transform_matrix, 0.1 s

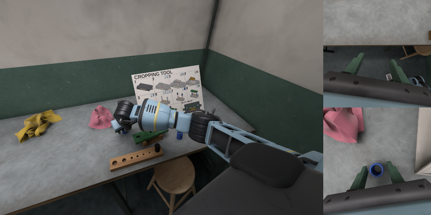R 666 -111 30, 43 4 -90, 9 -100 0, 50. L 461 330 146, 42 -20 -89, -44 -90 0, 68. Base. Head -32 39. Camera 176 -45 546, 66 -41 -63, -53 -85 0
right matrix: 0.897 0.090 0.432 0.666 0.082 -0.996 0.037 -0.111 0.434 0.002 -0.901 0.030; gripper: 0.050
left matrix: 0.795 -0.440 0.417 0.461 -0.390 -0.898 -0.203 0.330 0.464 -0.002 -0.886 0.146; gripper: 0.068
base: 0.000 0.000 0.000
head: -0.558 0.682

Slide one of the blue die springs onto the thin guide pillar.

right gripper: 0.010
